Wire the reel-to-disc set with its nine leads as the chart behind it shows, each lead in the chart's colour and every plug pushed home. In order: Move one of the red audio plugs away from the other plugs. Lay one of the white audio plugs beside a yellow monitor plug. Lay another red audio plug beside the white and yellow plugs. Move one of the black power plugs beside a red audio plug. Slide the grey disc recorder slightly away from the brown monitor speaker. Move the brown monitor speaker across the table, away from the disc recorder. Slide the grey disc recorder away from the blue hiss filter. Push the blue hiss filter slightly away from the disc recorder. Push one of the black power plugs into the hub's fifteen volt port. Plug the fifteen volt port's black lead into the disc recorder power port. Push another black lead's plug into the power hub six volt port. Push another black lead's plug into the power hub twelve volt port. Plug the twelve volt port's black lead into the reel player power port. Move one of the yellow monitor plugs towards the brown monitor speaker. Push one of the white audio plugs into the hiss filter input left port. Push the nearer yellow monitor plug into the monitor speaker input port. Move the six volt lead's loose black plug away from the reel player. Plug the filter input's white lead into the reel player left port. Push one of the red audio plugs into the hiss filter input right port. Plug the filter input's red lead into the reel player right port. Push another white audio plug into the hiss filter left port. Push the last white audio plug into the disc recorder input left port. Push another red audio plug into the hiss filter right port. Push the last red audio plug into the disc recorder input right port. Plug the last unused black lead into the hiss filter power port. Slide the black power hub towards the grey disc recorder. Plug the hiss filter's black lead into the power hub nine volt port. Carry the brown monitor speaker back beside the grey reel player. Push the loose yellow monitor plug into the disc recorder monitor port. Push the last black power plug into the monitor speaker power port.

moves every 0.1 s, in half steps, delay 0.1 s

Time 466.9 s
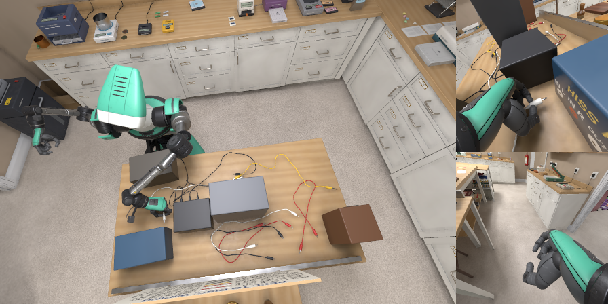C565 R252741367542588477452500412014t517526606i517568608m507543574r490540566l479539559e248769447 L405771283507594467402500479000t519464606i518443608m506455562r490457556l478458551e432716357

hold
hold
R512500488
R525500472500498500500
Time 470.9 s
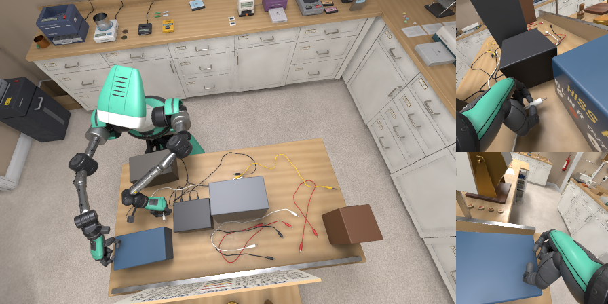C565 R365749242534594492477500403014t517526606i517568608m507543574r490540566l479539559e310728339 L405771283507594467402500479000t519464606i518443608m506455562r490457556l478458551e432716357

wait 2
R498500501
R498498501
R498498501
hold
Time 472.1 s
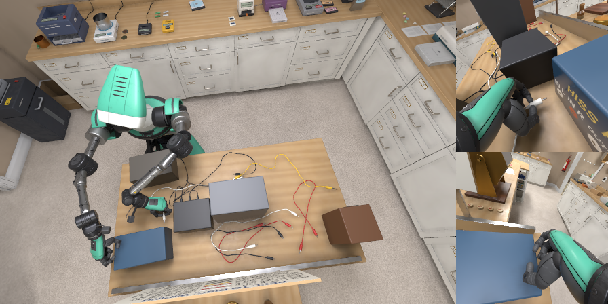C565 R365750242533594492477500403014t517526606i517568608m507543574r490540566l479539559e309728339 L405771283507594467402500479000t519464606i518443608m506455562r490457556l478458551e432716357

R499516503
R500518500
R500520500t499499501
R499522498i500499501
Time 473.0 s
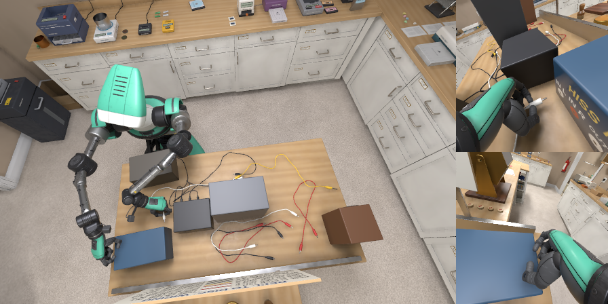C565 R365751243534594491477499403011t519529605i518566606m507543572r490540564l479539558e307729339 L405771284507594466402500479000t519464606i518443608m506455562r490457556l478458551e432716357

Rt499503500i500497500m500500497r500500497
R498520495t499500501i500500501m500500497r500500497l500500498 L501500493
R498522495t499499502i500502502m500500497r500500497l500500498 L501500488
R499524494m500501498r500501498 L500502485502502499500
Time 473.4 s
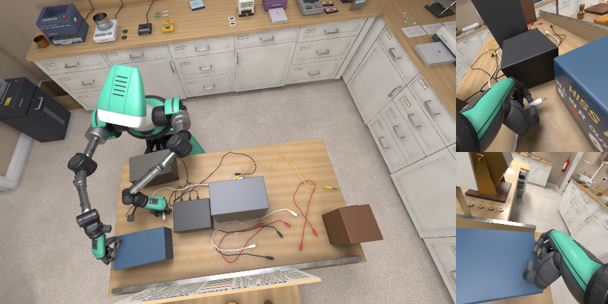C565 R365751243534594492477499403008t519530604i518563605m507543568r490540561l479540555e307730339 L405771284507594466402500479000t519464606i518443608m506455562r490457556l478458551e432716357

Rt498498502i499503502 L500502485
Rm500500501r499501501l500500501 L502500484
R499524494m500500503r499500502l500500502 L504500483500502500500
Rt498498503r500500503 L502500484
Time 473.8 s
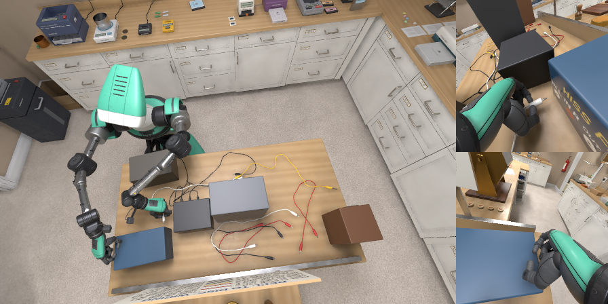C565 R365751243534594491477499403009t519530603i518563605m507544567r490541560l479540555e307730339 L405770281507594467402500480000t519464606i518443608m506455562r490457556l478458551e430717356

Rm500500503l500500502 L502502484e492496501
Rr500500502 L502500484
Ri499504503 L502500484502502499500
Rm500500501 L500502485
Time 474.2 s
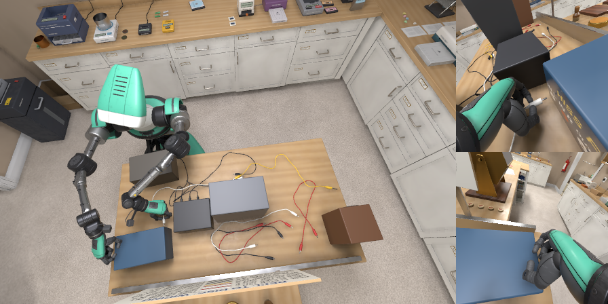C565 R365751243534594491477499403009t519530604i518563605m507544571r490541563l478540557e307730339 L406770279507594467402500481000t519464606i518443608m506455562r490457556l478458551e428717356

Rl501500501 L502502484501502502500
Rr500500501 L502502484
L503500486
Ri499504502m500500501 L499502487
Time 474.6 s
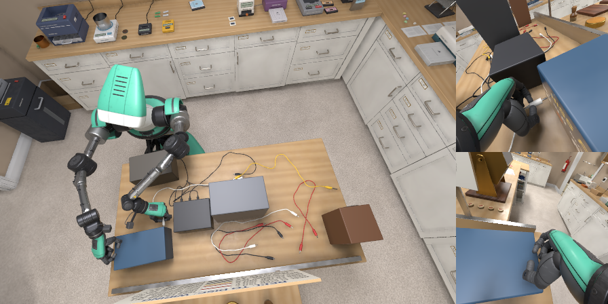C565 R365751243534594491477499403009t519530604i518563605m507544571r490541564l479540558e307730339 L406770277506594467402500482000t519464606i518443608m506455562r490457556l478458551e428718356

L501502487
L501502487
L502502484
R499526492
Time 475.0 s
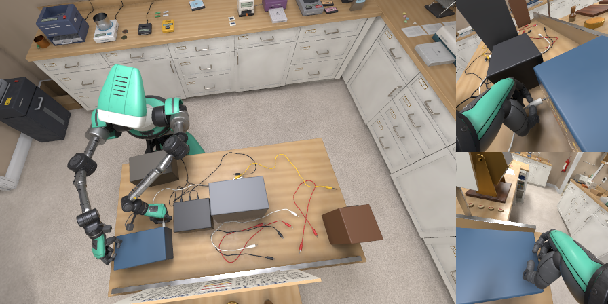C565 R365751243534594491477499403008t519530604i518563605m507543572r490541564l479540558e307730339 L406770275506594467402500482000t519464606i518443608m506455562r490457556l478458551e426719355

L499504498
hold
hold
hold
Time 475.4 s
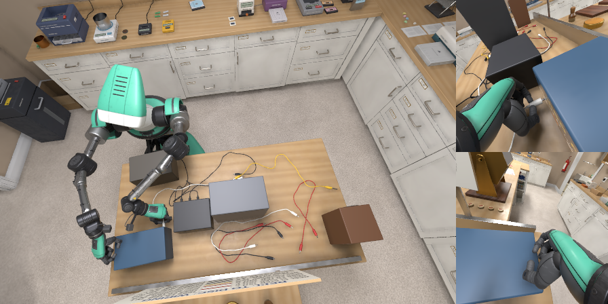C565 R365751243534594491477499403009t519530604i518563605m507543572r490541564l479540558e307730339 L407770275506594467402500482000t519464606i518443608m506455562r490457556l478458551e426719355

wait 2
L498502496
L499502494502500499500
L500502491
L501502487502498499500
L501504482500496500500
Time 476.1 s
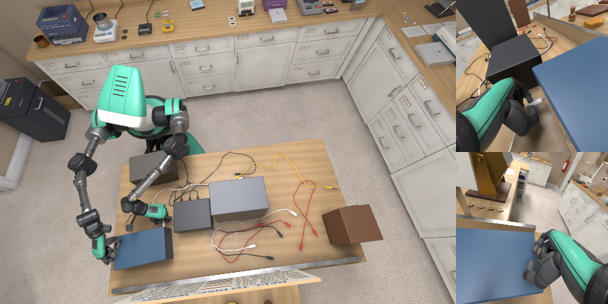C565 R365751243534594491477499403009t519530604i518564605m507543572r490541564l479540558e307730339 L407770274506594468402500482000t519464606i518443608m506455562r490457556l478458551e426719355

L500504480500496500500
L501504478500496500500
R499528492 L502504475500496500500
L501504473500496500500
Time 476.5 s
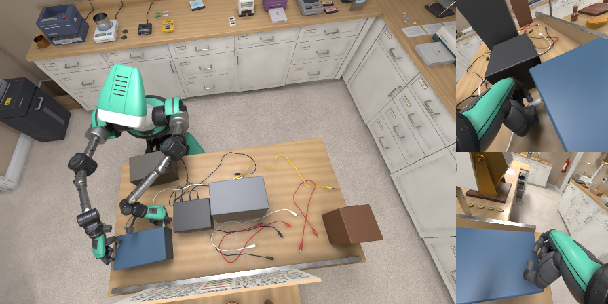C565 R365751243534594491477499403009t519531604i518564605m507544572r490541564l479540558e307730339 L407770273507595468402500479000t517463606i518443608m506455562r490457556l478458551e423721354

L500506476500496500500
L501504478t504479484i506523482
L501504482500498500500
hold
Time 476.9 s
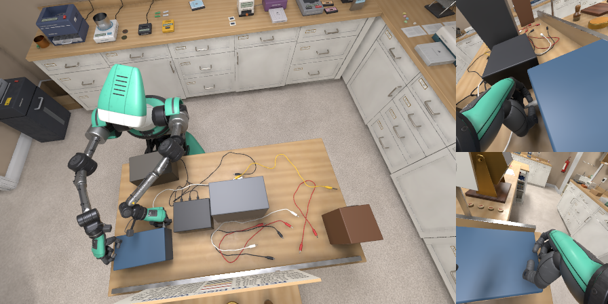C565 R365751243534594491477499403009t519531604i518565605m507544572r490541564l479540558e307730339 L407770271508595469403500476000t516463605i518442608m506455562r490457556l478458551e420723353

R499530492
hold
Lt504481489i505521486
R499524492t498496502 L499504492500504500500t502492496i502510495
R499514492t498495502i499504502m499500501r500499501l500499501 L499504498500510500500t500501500i500501500
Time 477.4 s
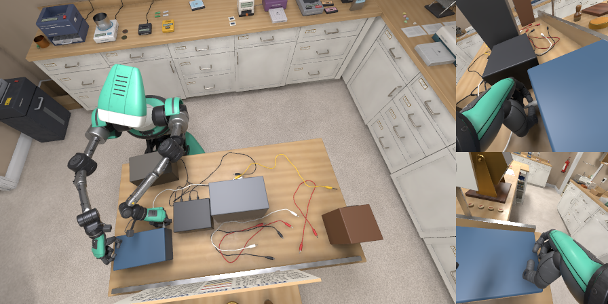C565 R365751243534594491477499403009t519530604i518565605m507544572r490541564l479540558e307730339 L407770271508594468403500476000t517463606i518442608m506455562r490457556l478458551e420722353

R499498494t498494503m499500502r500500502 L498504501i500499500
R499476498i499505503r500500502l500500501 Lt500502500i500498500
R499450512500502496500t498495502i499504502m500500501r500500501l500500501 L495498504t500502500i500498500
R497428528496504491500t499498500 L495488513t500505501i500496499m500500501r500500501
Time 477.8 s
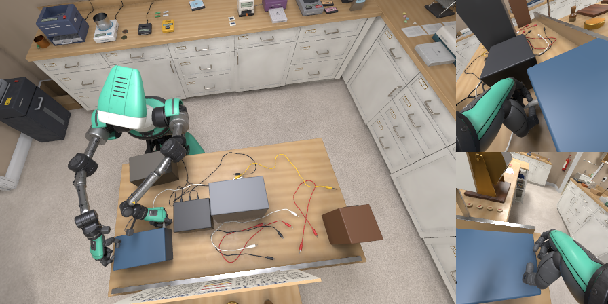C565 R365748242533594492476500403016t517525606i517569608m506543574r490541566l479539559e308729339 L407770271507595468402500480003t517465606i518439609m506455562r490457556l478458551e423721354

R492422541496506491500 L494476527500502500500t500509501i499492498m500501505r500503503l500501501
R488418551499504492500t500501500i500500499 L496464535m500501506r500502506l501502505
R484420559501496497500e458466514 L503448542502504499500t500504500i499496500m500500506r500501504l501501504e531460521
R482424563502490505500i500499500e466462517 L513434549504506500500i500500501m500500506r500500506l501501506e540450531
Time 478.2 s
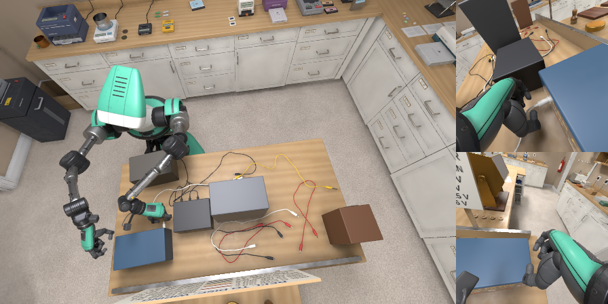C565 R363732251539592489474500404018t517524606i517570608m506543574r490540566l479539560e301723340 L406764277506595468402500481014t517473606i517431607m506456567r490460560l478460554e426717355

R477428562503486512500e475462518 L521422554504508500500m500500505e544442540
R477432562504482514500 L527416556504510500500i500501500m500501504r500500504l500501504e544436551
R480448550504484514500 L533420560504512500500l500500502e550442554
R487462534502490510500 L537428565504514500500e561454559
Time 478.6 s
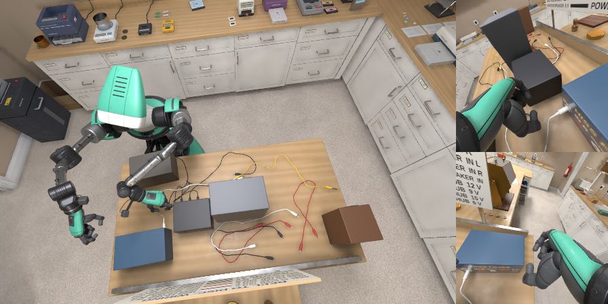C565 R358717264532594494484499401017t517525607i517569608m506543574r490540566l479539560e295716344 L410748288504595470401500488014t517473606i517432608m506456573r490460565l479461559e435705364

R495482518 L547452573500518500500
L557474580498522501500
L561490585496526502500
L565494587496528500500
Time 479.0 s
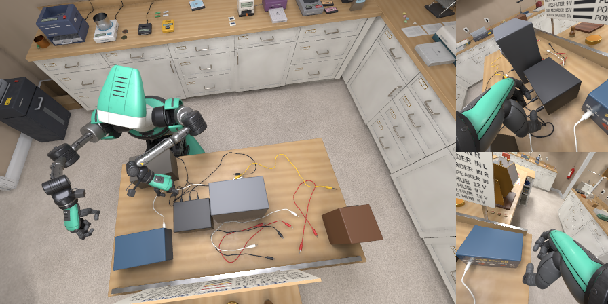C565 R357714267529595496486500401017t517525607i517569608m506543574r490540566l479539560e294713345 L422739306498595468400500504014t517473606i517432608m506457574r490460566l479461559e457699382

L565496589496528500500
L564496590496526502500e600560589
L564498590495526502500e594588585
L565498587495528502500e583606586
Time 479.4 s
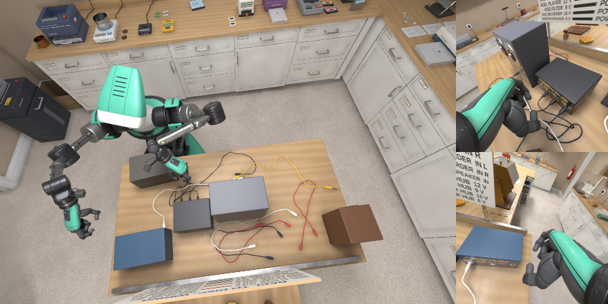C565 R357714268529595496486500401017t517525607i517569608m506543574r490540566l479539560e294713345 L433738322492593465402500522014t517473606i517432608m506457574r490460566l479461559e473706396

L566498587496528502500e568614590
L567496588496526502500e550612598
L567498588496526502500
L565498587495526502500e513604614
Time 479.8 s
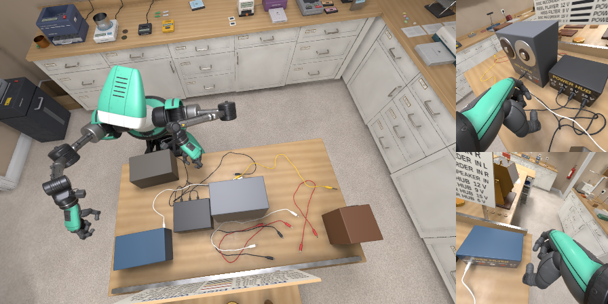C565 R357714267529595496486500401017t517525607i517569608m506543574r490540566l479539560e294713345 L448737343482591464410499543014t517473606i517432608m506457574r490460566l479461559e489735422

Re499496503 L565496587495526502500e496594624
L565496589496526502500e479584627
L565500589499526503500e463576621
L564496586497528503500e452564609
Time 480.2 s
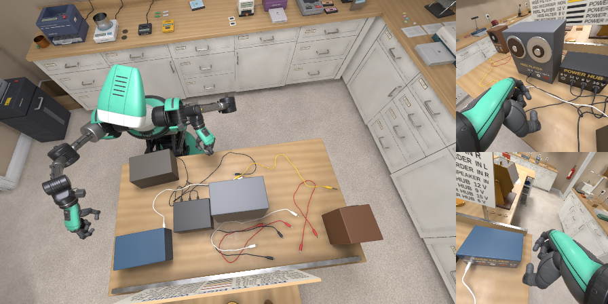C565 R357714268529595496486500401017t517525607i517569608m506543574r490540566l479539560e294713345 L459737360475590464418500558014t517473606i517432608m506457574r490460566l479461559e487749441

L562498586497526503500e447560593
L561504589497522503500e442550582
L560512587499518503500e444544566
R498500501 L556520583501514502500e448542551
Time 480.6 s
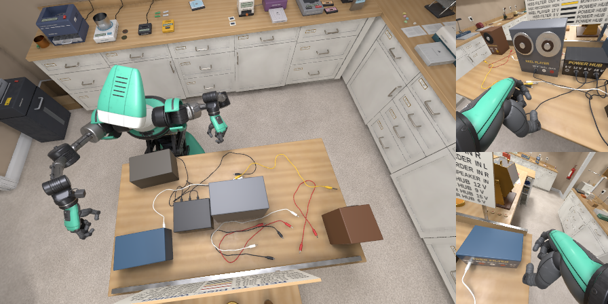C565 R357714268529595496486500401017t517525607i517569608m506543574r490540566l479539560e294713345 L474738381466588467430500572014t517473606i517432608m506457574r490460566l479461559e473764465

L542520567500508500500e462538528
L529516546500504500500
L515508524
L506502508502502499500
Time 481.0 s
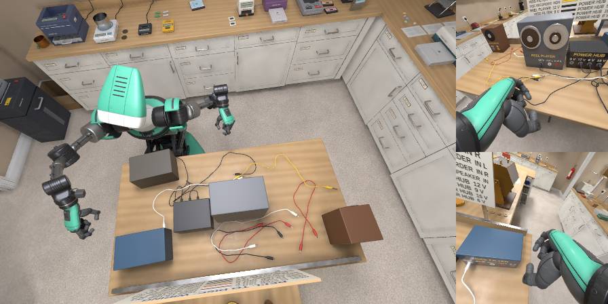C565 R357714268529595496486500401017t517525607i517569608m506543574r490540566l479539560e294713345 L480741391464587468433500575014t517473606i517432608m506457574r490460566l479461559e468770469

hold
hold
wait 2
R503500501
hold
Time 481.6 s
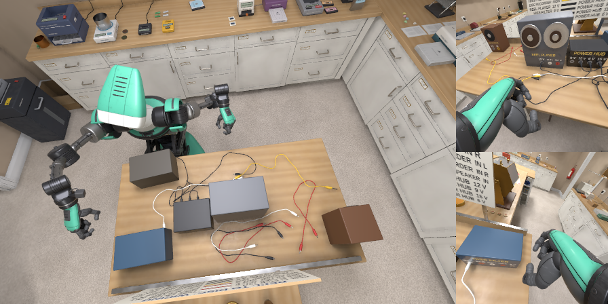C565 R357714268529595496486500401017t517525607i517569608m506543574r490540566l479539560e294713345 L480741392464588469434500575014t517473606i517432608m506457574r490460566l479461559e467770469

L500500500
hold
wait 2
B500502500
B500506500
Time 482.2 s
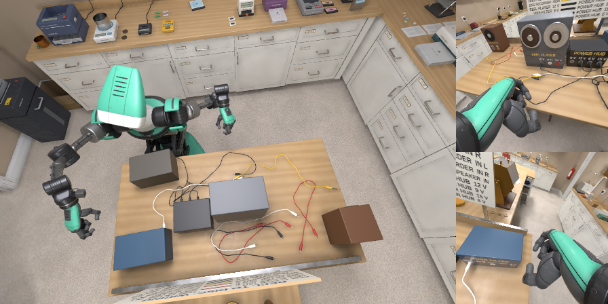C565 R357714268529595496486500401017t517525607i517569608m506543574r490540566l479539560e294713345 L480741391464588469434500575014t517473606i517432608m506457574r490460566l479461559e467770469

B500510500
B500513500
B499516500
B499520500
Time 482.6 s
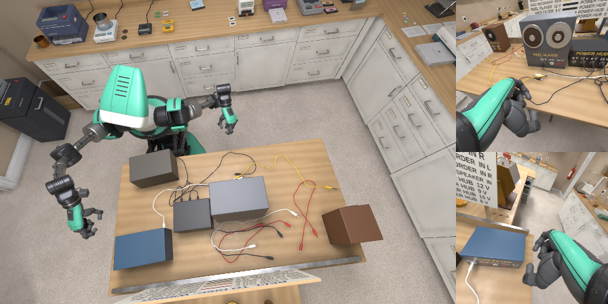C565 R361714268529595496486500401017t517525607i517569608m506543574r490540566l479539560e298713346 L484741392464588469434500575014t517473606i517432608m506457574r490460566l479461559e471770470

B500523500
B500526500
B499529500
B499533500
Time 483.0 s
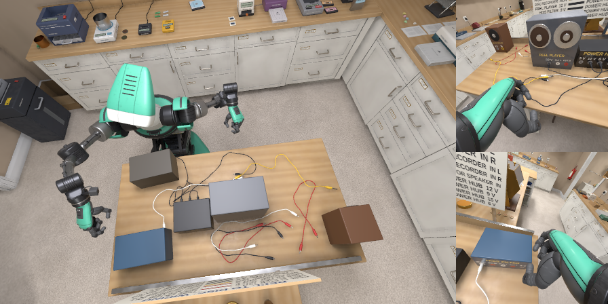C565 R370714269529595496486500401017t517525607i517569608m506543574r490540566l479539560e307713347 L493741393464588469434500575014t517473606i517432608m506457574r490460566l479461559e480770471

B500536500
B499539500
B499542500
B499544500
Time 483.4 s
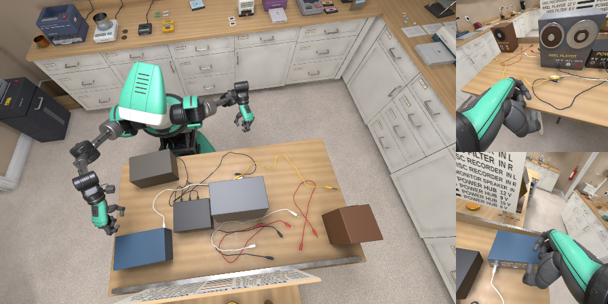C565 R384714271529595496486500401017t517525607i517569608m506543574r490540566l479539560e321713349 L508741395464588469434500575014t517473606i517432608m506457574r490460566l479461559e495770473

B500547500
B499550500
B499552500
B499554500
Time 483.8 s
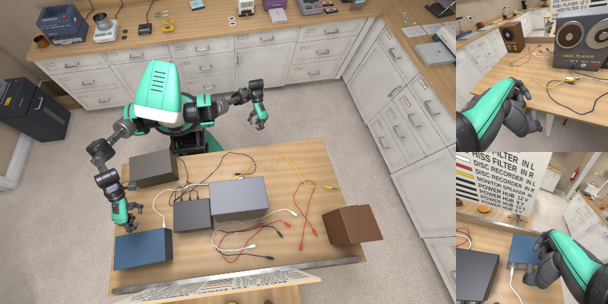C565 R406714274529595496486500401017t517525607i517569608m506543574r490540566l479539560e346713352 L530741398464588469434500575014t517473606i517432608m506457574r490460566l479461559e519770476

B499556500
B499558500
B499560500
B499562500
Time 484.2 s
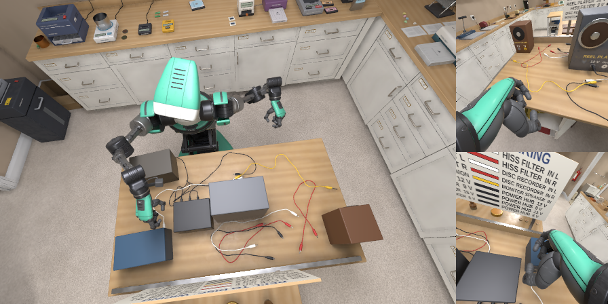C565 R427714277529595496486500401017t517525607i517569608m506543574r490540566l479539560e364713355 L550741401464588469434500575014t517473606i517432608m506457574r490460566l479461559e537770479

B499563500
B499564500
B498566500
B498567500
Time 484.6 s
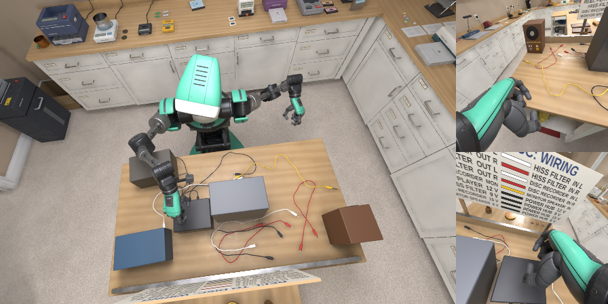C565 R453714280529595496486500401017t517525607i517569608m506543574r490540566l479539560e390713358 L576741404464588469434500575014t517473606i517432608m506457574r490460566l479461559e563770482

B499567500
B499567500
B499568500
B499569500
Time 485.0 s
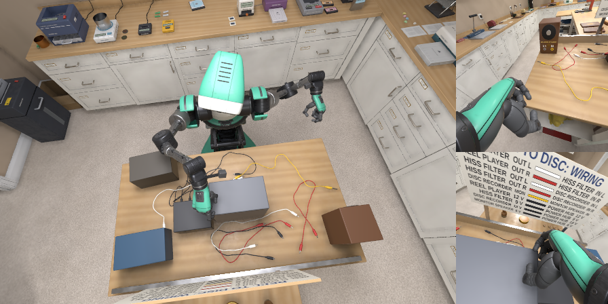C565 R481714284529595496486500401017t517525607i517569608m506543574r490540566l479539560e418713362 L604741408464588469434500575014t517473606i517432608m506457574r490460566l479461559e591770486

B499569500
B499568500
B499568500
B499567500
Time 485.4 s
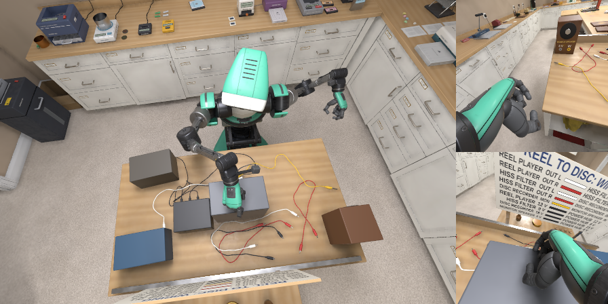C565 R510714288529596496486500401017t517525607i517569608m506543574r490540566l479539560e446713366 L633742412464588469434500575014t517473606i517432608m506457574r490460566l479461559e620770490

B498566500
B498566500
B499565500
B499564500
